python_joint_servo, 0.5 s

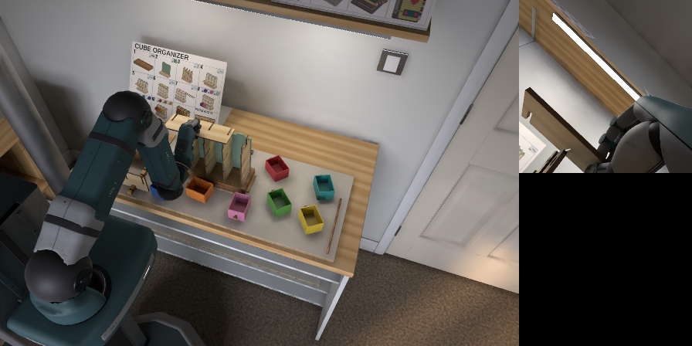R joints -90 58 116 -103 0, 43 616 263, 0 95 -31, 0 31 95, 0, tips 14 24 125, 20 37 108, 5 37 103. Torso joints 757. Base. Camera 514 -184 1108, -19 62 -76, 94 33 3
arm.servo_j([-1.574, 1.012, 2.019, -1.791, 0.000])
arm.gripper.move(0.000)
arm.move_thumb(0.014, 0.024, 0.125)
arm.move_index(0.020, 0.037, 0.108)
arm.move_middle(0.005, 0.037, 0.103)
torso.move(0.757)
base.move(0.000, 0.000, 0.000)

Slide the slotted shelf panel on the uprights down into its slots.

arm.servo_j([-1.572, 0.982, 2.089, -1.830, -0.001])
arm.move_thumb(0.016, 0.039, 0.121)
arm.move_index(0.020, 0.033, 0.105)
arm.move_middle(0.005, 0.035, 0.102)
